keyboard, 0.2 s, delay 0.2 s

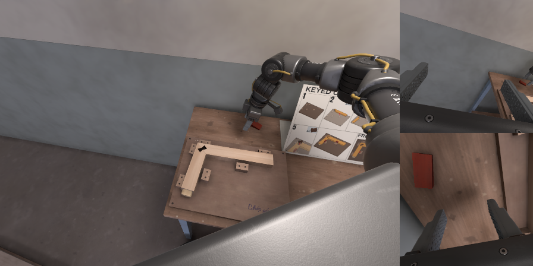R 207 652 534, -14 99 2, -25 -1 -97, 62. L -512 315 204, 30 25 92, 95 -9 -29, 110. Base. Head -20 54. Camera 742, 0 81 59, 100 0 0

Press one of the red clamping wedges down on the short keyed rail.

R> d20 f10 w17 e6
